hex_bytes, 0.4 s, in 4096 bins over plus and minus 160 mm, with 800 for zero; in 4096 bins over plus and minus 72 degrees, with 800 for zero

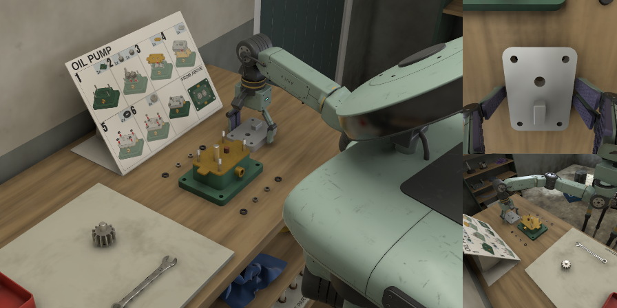R 63 834 1292, 0 100 0, -82 0 58, 103. Base. Camera 848, 1 57 82, 100 -1 0

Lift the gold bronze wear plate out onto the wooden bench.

80A7F978C800800800229800800800
